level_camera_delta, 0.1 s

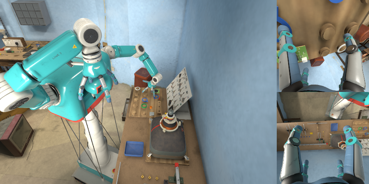R -150 388 492, 0 100 0, 80 -1 60, 126, tips 0 -73 123, 72 0 123, 0 72 123, -72 0 123. L 87 1028 1308, -33 86 38, -76 -1 -65, 126, tips 0 72 123, 95 0 109, 0 -73 123, -93 0 111. Base. Camera 1806, -1 63 77, 100 1 0

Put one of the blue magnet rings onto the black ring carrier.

R500500500 L500500498500500500500t500500500i502500499m500500500r497500497 B500500500
